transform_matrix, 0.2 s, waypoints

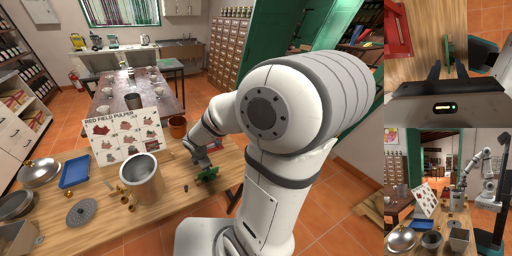R 374 90 142, 11 -29 -95, -92 -39 1, 36. Base. Camera 7 152 719, 75 2 -66, 2 -100 0
matrix: 0.374 -0.921 0.110 0.374 -0.874 -0.390 -0.289 0.090 0.309 0.012 -0.951 0.142; gripper: 0.036
base: 0.000 0.000 0.000

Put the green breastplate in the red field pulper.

matrix: 0.374 -0.921 0.111 0.379 -0.874 -0.390 -0.289 0.083 0.309 0.011 -0.951 0.113
base: 0.000 0.000 -0.001
